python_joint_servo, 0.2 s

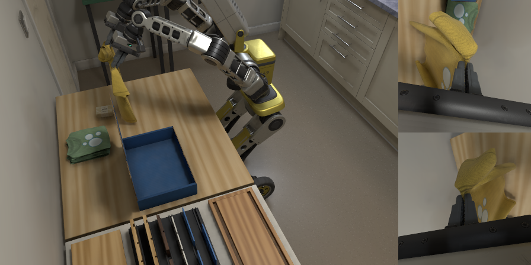R joints 138 9 -114 54 -68 78 130, 591 -77 315, 61 2 -79, -79 -1 -61, 3. L joints 142 8 -122 56 -61 75 130, 589 86 315, 61 1 -79, 79 1 61, 3. Torso joints 231. Base. Camera 613 1231 1052, -21 -67 -71, -95 32 -2
right.servo_j([2.410, 0.163, -1.983, 0.951, -1.186, 1.362, 2.273])
right.gripper.move(0.003)
left.servo_j([2.478, 0.148, -2.123, 0.976, -1.071, 1.315, 2.276])
left.gripper.move(0.003)
torso.move(0.231)
base.move(0.000, 0.000, 0.000)

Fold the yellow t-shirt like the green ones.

right.servo_j([2.411, 0.163, -1.984, 0.953, -1.188, 1.361, 2.274])
right.gripper.move(0.001)
left.servo_j([2.478, 0.149, -2.123, 0.978, -1.072, 1.314, 2.277])
left.gripper.move(0.001)
